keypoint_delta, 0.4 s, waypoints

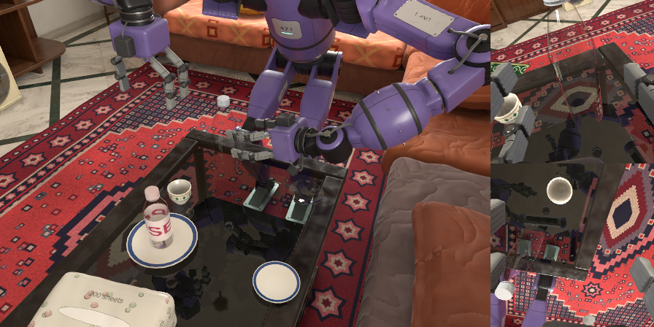R -210 406 744, 0 100 0, -92 0 40, 128. L 3 552 811, -78 26 56, 59 0 81, 106. Camera 723, 0 63 78, 100 0 0

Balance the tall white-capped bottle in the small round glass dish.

L478513518498501496503501504
